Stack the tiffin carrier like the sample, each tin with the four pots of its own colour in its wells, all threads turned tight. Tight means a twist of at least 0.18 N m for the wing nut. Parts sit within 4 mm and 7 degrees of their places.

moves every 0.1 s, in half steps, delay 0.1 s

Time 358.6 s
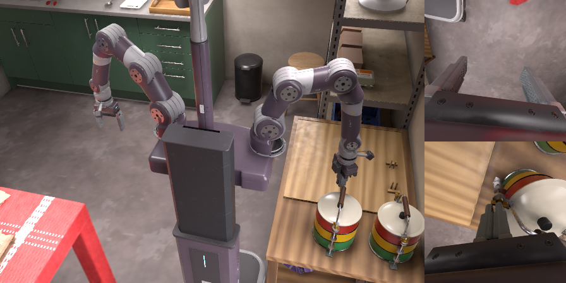C542 R610808517500600500528500404005e592683518 L374790598500600500404500527094e403674578

R500510498500490500500
R500510496498490502500
R500510498500490502500
R500502498
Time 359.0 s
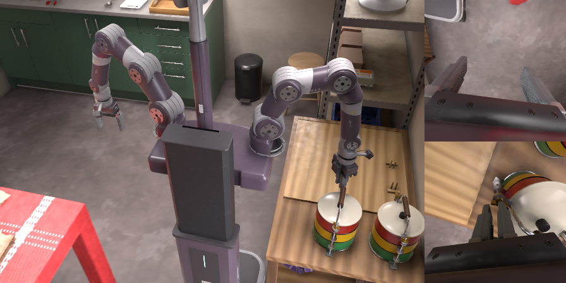C542 R610808517500600499533499406014e592683518 L373791598500600500404500527094e403674578

R500494498500492502500
R502492498500460500500
R500492500500422500500
R498496500498402500500
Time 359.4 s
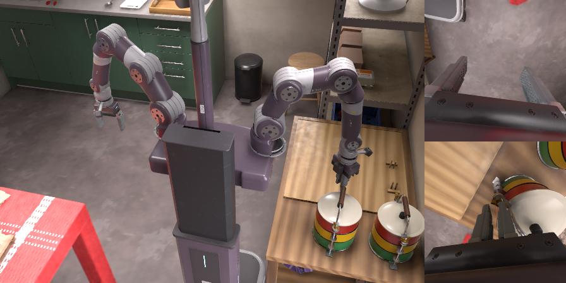C542 R610807516500600500553500415015e591682518 L374790598500600500404499527094e403674578

R500498500498390500495
R500500500500388502500
R500500500500388502500
R500500500500388500500
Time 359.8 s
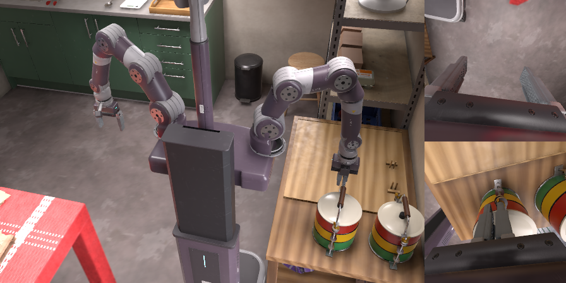C542 R610806517500600500598500481009e592682518 L374790598500600500404500527094e403674578

R500498500500388500500
R500498500498388500500
R500500500498388500500
R500500500500388500500
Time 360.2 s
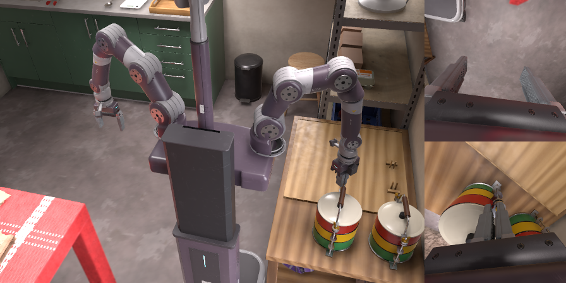C542 R610806517500600500580500560009e591682518 L374790598500600500404500527094e403674578

R502500500500388500500
R502500500498388500500
R500502500498388502500
R500506500498388502500
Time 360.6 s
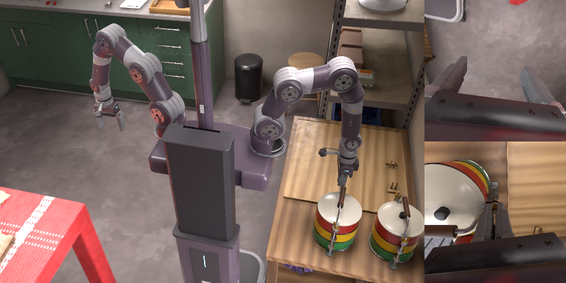C542 R610806517500600500508500600009e592682518 L374790598500600500404500527094e403674578

R500510498500396500500
R500508498500434500500
R500504500500476500500
hold
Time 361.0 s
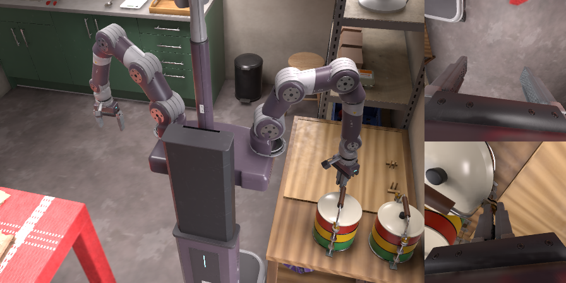C542 R610808516500600500449500586009e593683518 L374790598500600500404500527094e403674578

hold
R498506500500524500500
R500510500500546500503
R498510500500554502503
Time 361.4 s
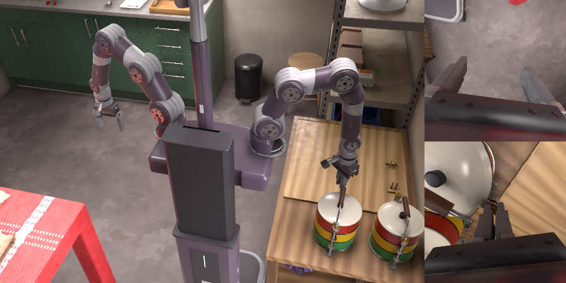C542 R610808517501600500463501593010e593683518 L373791598500600500404500527094e403674578

R498510500502556502503
R500510500502556502495
R500510498500556502500
R498510498500556502500
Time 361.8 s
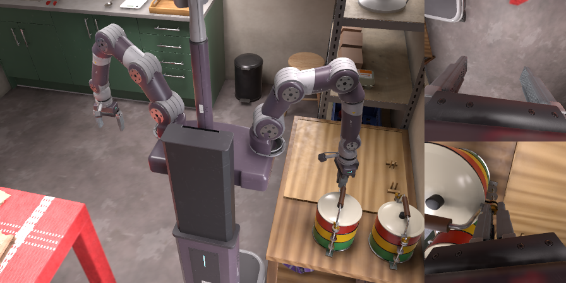C542 R610808517501600500497500600005e593683518 L373791598500600500404500527094e403674578

R500510496500552502500
R500510496500532502500
hold
R502510496500504502500
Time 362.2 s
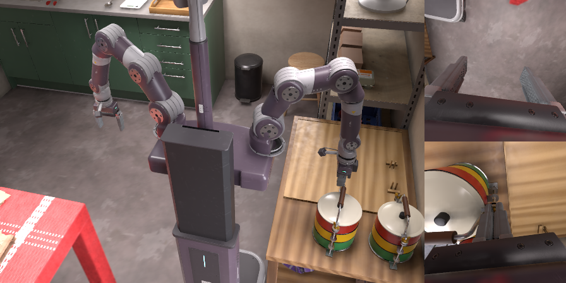C542 R610808517501600500525500597006e593683518 L373791598500600500404500527094e403674578

hold
hold
R502510496500522500500
R502510496500544500500
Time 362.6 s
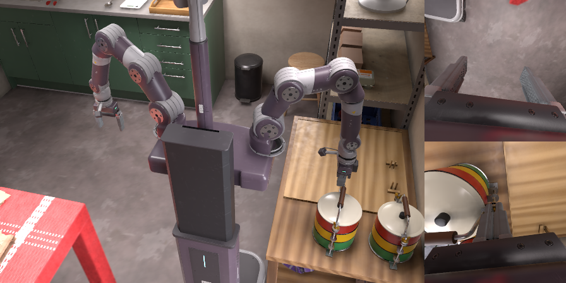C542 R610808517501600500528500596005e593683518 L373791598500600500404500527094e403674578

R502510496500554502500
R502510496500554502500
R502510496500556502500
R502510496500556500500
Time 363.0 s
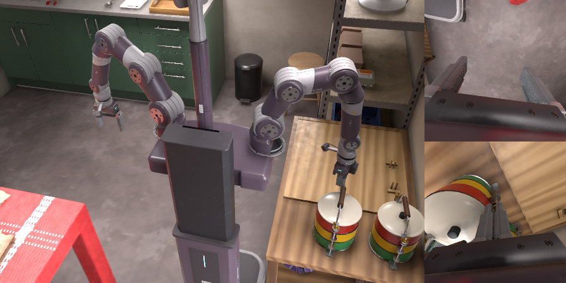C542 R610808517500600500566500576005e593683518 L373791598500600500404500527094e403674578

R502510494500554500500
R502510494500552502500
R502510496500534502500
R502510496500514502500
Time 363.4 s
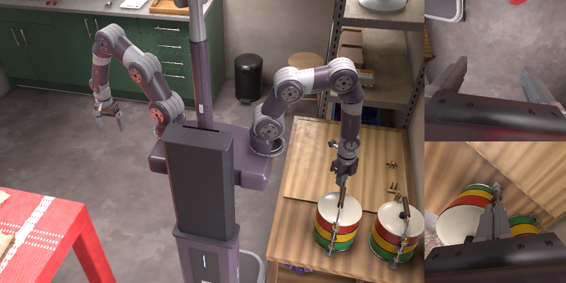C542 R610808517501600500586499550005e593683518 L373791598500600500404500527094e403674578

hold
hold
R502510494
hold
R502508494
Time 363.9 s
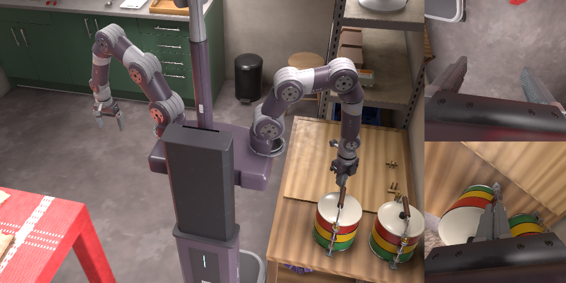C542 R610808517500600500587500549005e593683518 L373791598500600500404500527094e403674578

R502496494
R505482492500502500505
R513474487
R517478481498500500500
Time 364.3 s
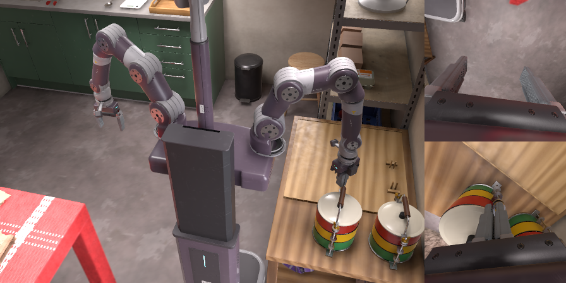C542 R610806516500600500587500549011e592681518 L374790598500600500404499527094e403674578

R519488481
R517496483
hold
R504500496
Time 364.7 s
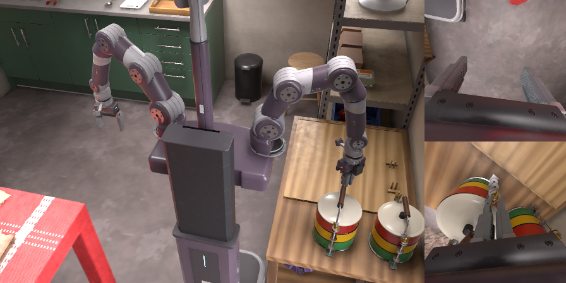C542 R614803512501600500587500549010e591680515 L374790598500600500404500527094e403674578

hold
hold
R498500504500466500500
R495502508500430502500
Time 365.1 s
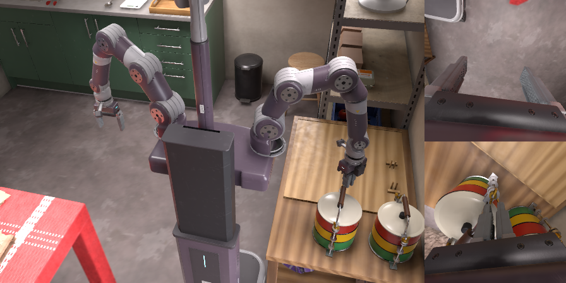C542 R615803512500600500585500552010e591680516 L374790598500600500404500527094e403674578

R495502508500410502500
R495502510500402500500
R493502510500398500500
R493502510498400500500
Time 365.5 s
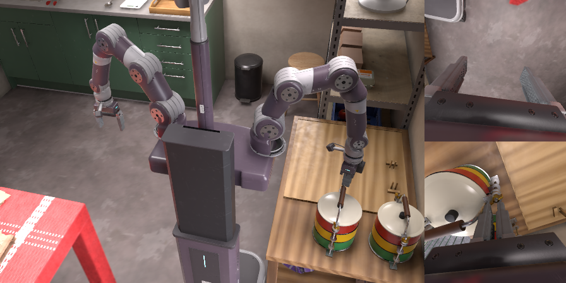C542 R614803514500600500542500591010e591680516 L374790598500600500404500527094e403674578

R495502508498398500500
R498504506500398500500
R500506502500398500500
R500506500500398500500
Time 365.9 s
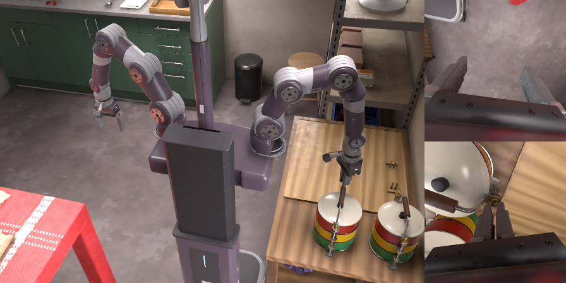C542 R613804516500600500458500591010e592681518 L374790598500600500404500527094e403674578

R500504500498400500500
R500504500498400500500
R500506500500408500500
R502508498500422500500
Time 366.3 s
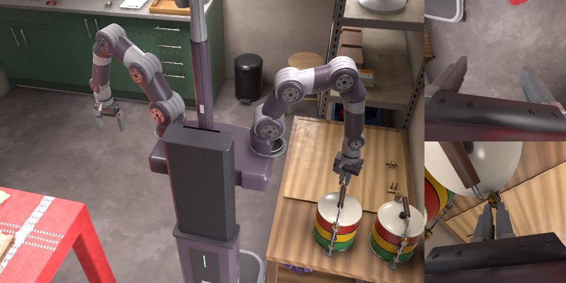C542 R612805516500600500411500546010e593681518 L374790598500600500404500527094e403674578

R500514498498452500500
R500520500500480500500
R500514500
R500504500500500500500
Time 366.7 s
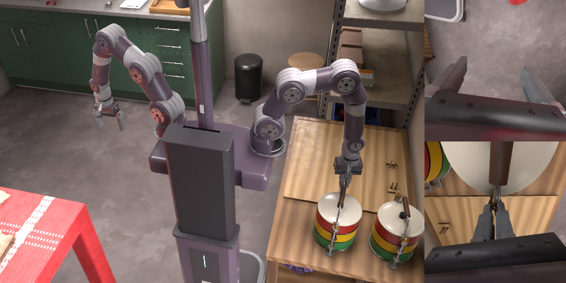C542 R613809516500600500400500509010e595684517 L374790598500600500404500527094e403674578

hold
hold
R500500500500522500497
R500500500500544500500
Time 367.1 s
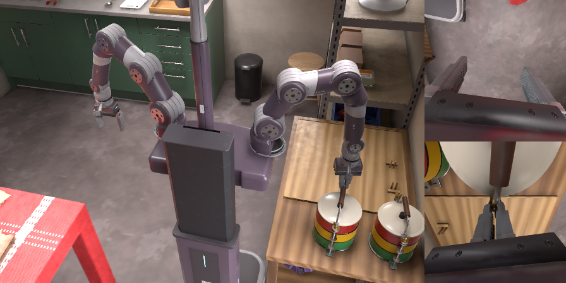C542 R613809516500600500400500509010e595684517 L374790598500600500404500527094e403674578

R500500500500554500500
R500500498500554500500
R500498498500554500500
R500500500500496500500
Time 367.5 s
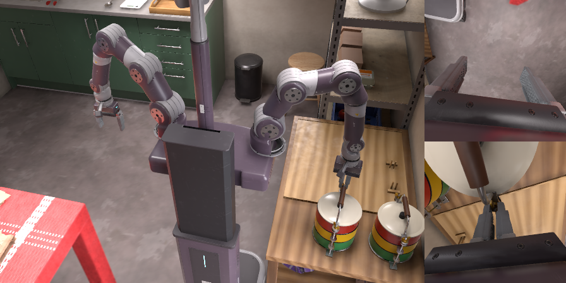C542 R613809516500600500412500547011e595684517 L374790598500600500404500527094e403674578

hold
hold
hold
hold
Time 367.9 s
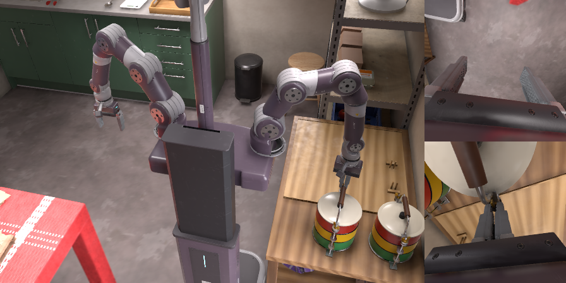C542 R613809516500600500409500541008e595684518 L374790598500600500404500527094e403674578

R498498496500482500506
R497496492500466500500
R498486494500476500500
R500474498
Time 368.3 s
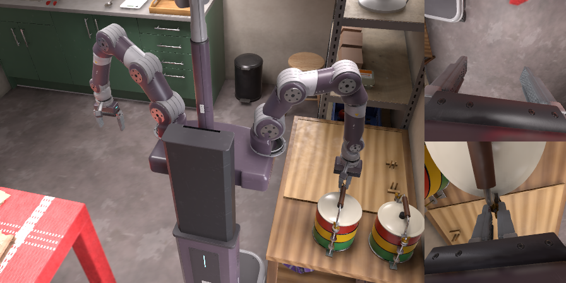C542 R612808515500600500403500526014e594683517 L374790598500600500404499527094e403674578

R498452500
R488434501500500502540
R452434504500500502540
R413444506500500500537
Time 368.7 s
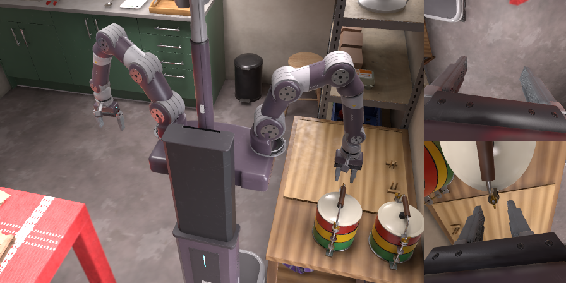C542 R611798515500600500403500525054e588676517 L374790598499600500404499527094e403674578

R385458508
R381474507
R399484507
R429490505
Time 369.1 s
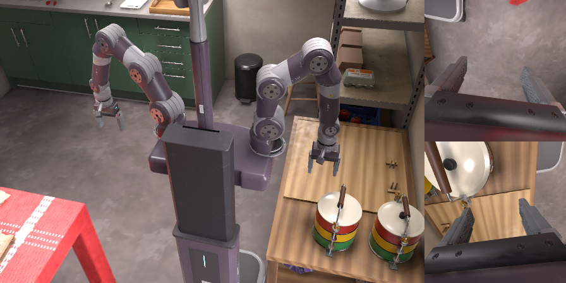C542 R585789517501600500403501525080e569664519 L373791598500600500404500527094e403674578

R462496503
hold
hold
hold
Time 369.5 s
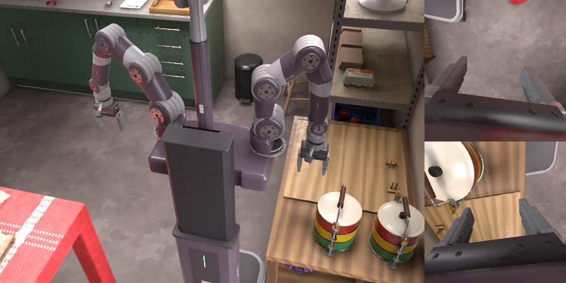C542 R580789518501600500403501525080e566663519 L374790598500600500404500527094e403674578

hold
hold
hold
hold
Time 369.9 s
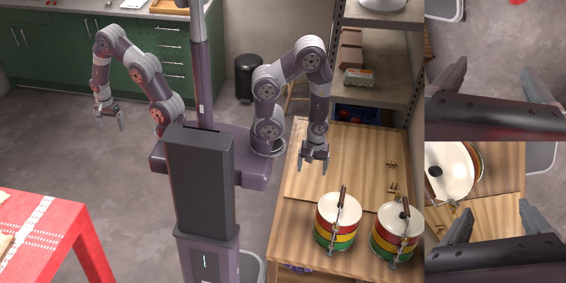C542 R580789518500600500403500525080e566663519 L374790598500600500404500527094e403674578

hold
hold
hold
hold
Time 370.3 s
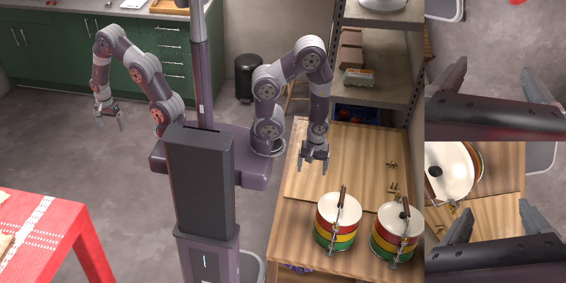C542 R580789518500600500403500525080e566663519 L374790598500600500404500527094e403674578

done
